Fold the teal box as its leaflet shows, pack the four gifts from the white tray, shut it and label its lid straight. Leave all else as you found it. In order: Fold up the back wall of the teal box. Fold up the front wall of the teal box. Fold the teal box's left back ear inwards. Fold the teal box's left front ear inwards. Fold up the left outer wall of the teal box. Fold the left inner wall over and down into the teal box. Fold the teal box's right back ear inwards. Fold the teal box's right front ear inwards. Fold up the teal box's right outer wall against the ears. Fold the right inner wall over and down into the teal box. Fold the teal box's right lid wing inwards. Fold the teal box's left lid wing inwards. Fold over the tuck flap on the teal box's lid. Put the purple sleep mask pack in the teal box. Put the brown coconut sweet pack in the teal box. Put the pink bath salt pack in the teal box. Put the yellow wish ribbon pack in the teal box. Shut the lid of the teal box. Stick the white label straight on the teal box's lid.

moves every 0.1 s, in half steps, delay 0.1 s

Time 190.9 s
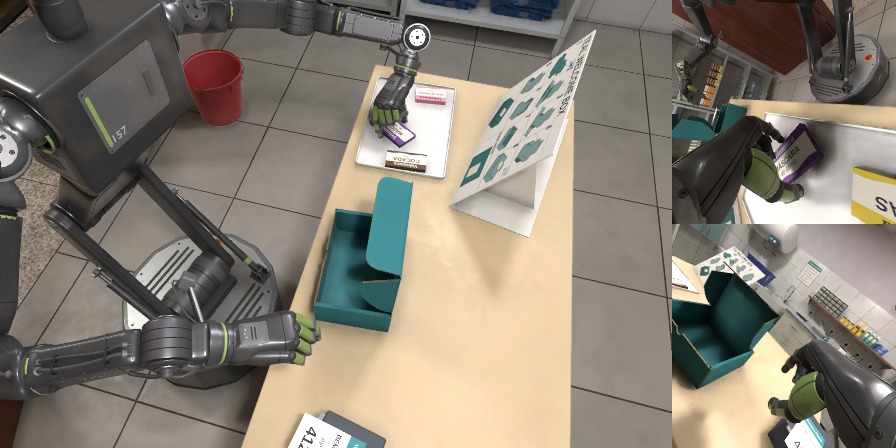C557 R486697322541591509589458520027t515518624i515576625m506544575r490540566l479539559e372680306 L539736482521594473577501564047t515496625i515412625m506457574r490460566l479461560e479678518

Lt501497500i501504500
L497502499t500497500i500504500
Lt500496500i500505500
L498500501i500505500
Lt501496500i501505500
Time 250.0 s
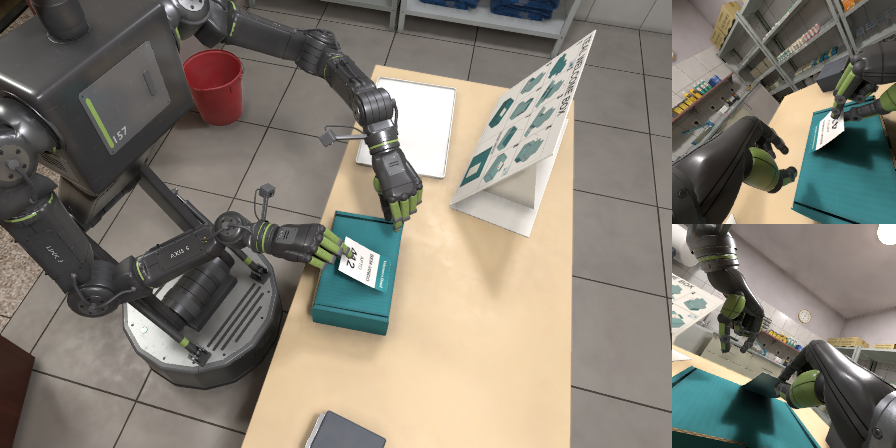C557 R506708369582555483550417474000t516541624i517552625m507545563r490543556l478542551e384719357 L531704386511595471466531589011t515472625i516435625m506457574r490460566l478461560e491684490

hold
R496498500 L495502483
R494500501500502500500 L491508465
R492504501 L488508457
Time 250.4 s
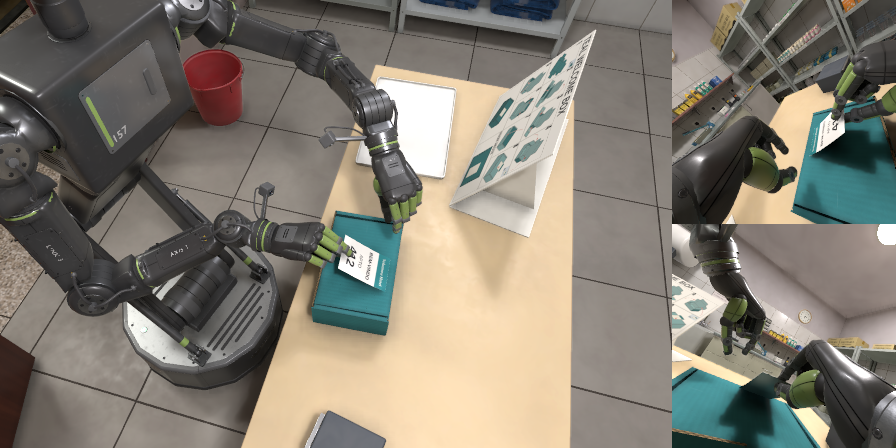C557 R506708370582555483550417474000t516541624i517552625m507545563r490543556l478542551e384720358 L530705383511595471466531589011t515472625i516435625m506457574r490460566l478461560e491685487

R490508502500502500500 L489508459
R488516503 L489506459
R486522504 L490508461
R487522501 L489508459e503502466
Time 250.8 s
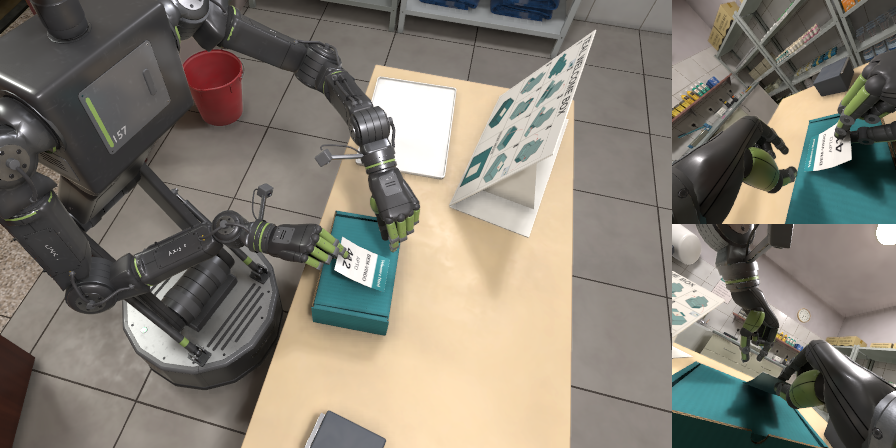C557 R504711370582555482549417473000t516541624i517552625m507545563r490543556l478542551e381720360 L528707374511595471466531589011t515472625i516435625m506457574r490460566l478461560e491687479

R487524501 L489508459
R489522500 L489506459500502500500
R489520500 L490510461
R494512501t503509497 L493520468
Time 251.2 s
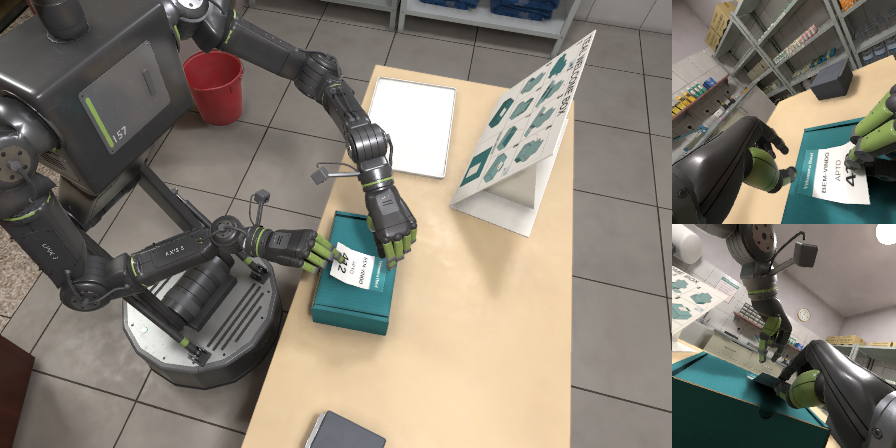C557 R502716371582555482549417473000t516541624i517552625m507545563r490543556l478542551e378721361 L526710365510595471467530589011t515472625i516435625m506457574r490460566l478461560e491688471

L493532479
L495536489
L496532495
L497526499
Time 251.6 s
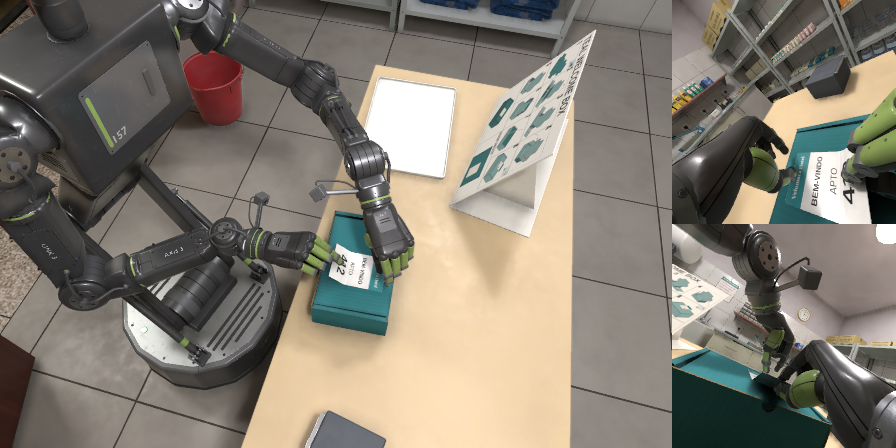C557 R502717371582555482549417473000t516541624i517552625m507545563r490543556l478542551e378721361 L526717362511595471467531589011t515471625i516435625m506457574r490460566l478461560e489691469

L498526501t500501500
L498526501
hold
Lt499507501
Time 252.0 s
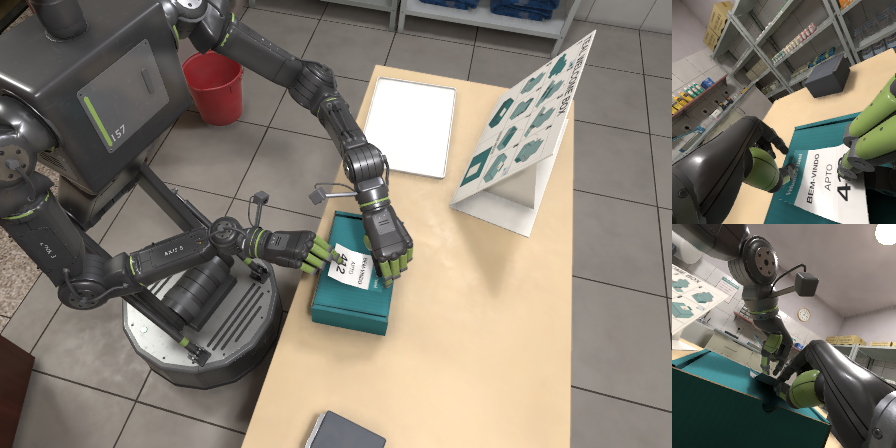C557 R502717371582555482549417473000t516541624i517552625m507545563r490543556l478542551e378721361 L526718362511595471467531589006t516466623i516435625m506457574r490460566l478461560e489691469

Lt499508502
Lt499510502
Lt498511503
Lt498512503
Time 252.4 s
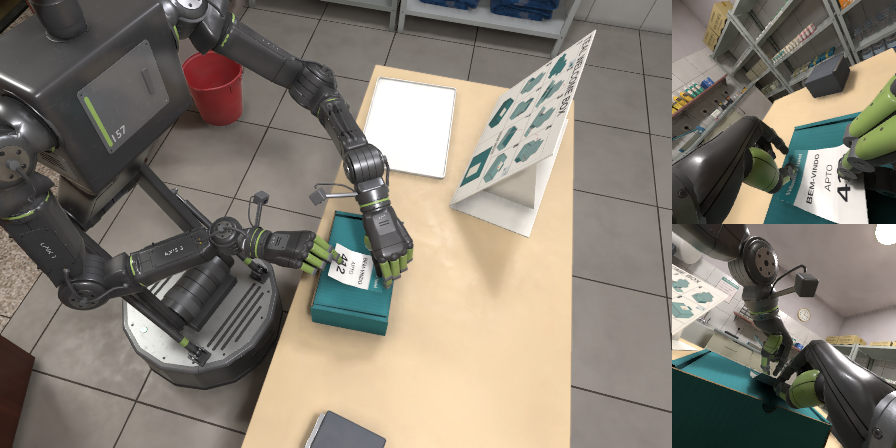C557 R502717371582555482549417473000t516541624i517552625m507545563r490543556l478542551e378721361 L526718362511595471467531589006t516467623i516435625m506457574r490460566l478461560e489691469

R501498497 Lt498513503
Lt498513503
L498522501t498514503
Lt498515503
Lt498515503
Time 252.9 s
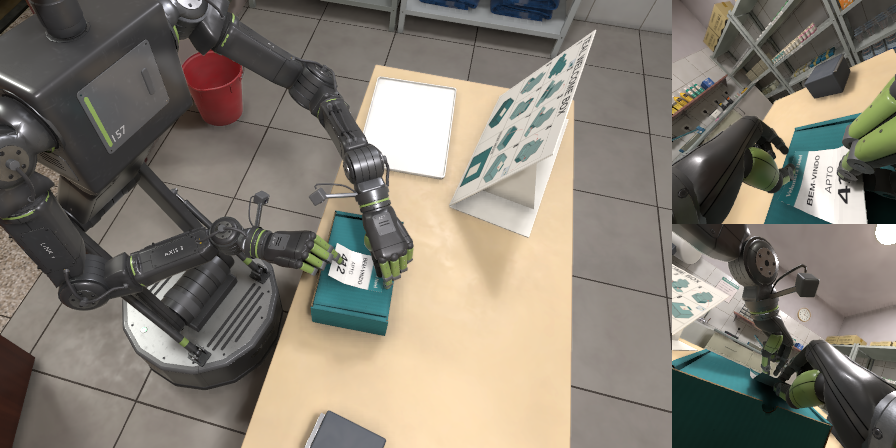C557 R502717371582555482549417473000t517541624i517552625m507545563r490543556l478542551e378721361 L526717362511595470467532589007t515468623i516435625m506457574r490460566l478461560e489691468

Rt501505498i500495498 Lt498516503
R500496496t499500500i500499500 Lt498517503
R502494495t500498500i500502500
R502494495t500496500i500504500 Lt498518502
